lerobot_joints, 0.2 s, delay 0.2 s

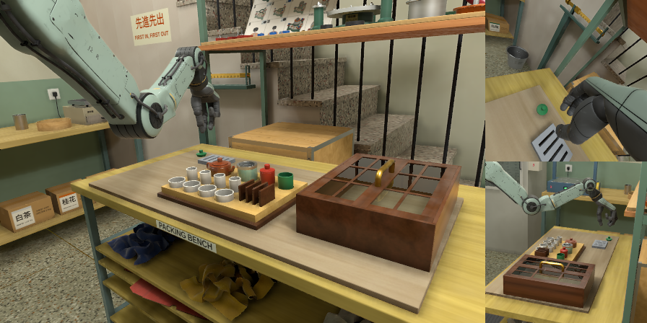R joints -15 41 76 0 -81 0, 786 207 136, -1 -1 -100, 97 26 -1, 31, tips 19 31 149, 31 81 150, 8 81 150, -13 49 80. Torso joints 615. Base. Camera -151 -499 351, 82 49 -29, 50 -87 -5
{"j1.pos": -14.9, "j2.pos": 40.8, "j3.pos": 76.2, "j4.pos": -0.2, "j5.pos": -80.6, "j6.pos": -0.3, "grip.pos": 27, "thumb_x.pos": 19.1, "thumb_y.pos": 31.0, "thumb_z.pos": 148.7, "index_x.pos": 30.6, "index_y.pos": 81.3, "index_z.pos": 149.9, "middle_x.pos": 7.6, "middle_y.pos": 81.1, "middle_z.pos": 149.6, "ring_x.pos": -13.3, "ring_y.pos": 48.7, "ring_z.pos": 79.9, "t1.pos": 614.7, "forward.pos": 0.0, "left.pos": 0.0, "turn_left.pos": 0.0}

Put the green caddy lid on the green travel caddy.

{"j1.pos": -17.6, "j2.pos": 45.8, "j3.pos": 57.8, "j4.pos": 1.6, "j5.pos": -66.5, "j6.pos": -2.4, "grip.pos": 27, "thumb_x.pos": 19.1, "thumb_y.pos": 30.7, "thumb_z.pos": 148.6, "index_x.pos": 30.5, "index_y.pos": 81.4, "index_z.pos": 150.0, "middle_x.pos": 7.7, "middle_y.pos": 81.5, "middle_z.pos": 149.6, "ring_x.pos": -13.3, "ring_y.pos": 48.7, "ring_z.pos": 79.9, "t1.pos": 614.7, "forward.pos": 0.0, "left.pos": 0.0, "turn_left.pos": 0.0}
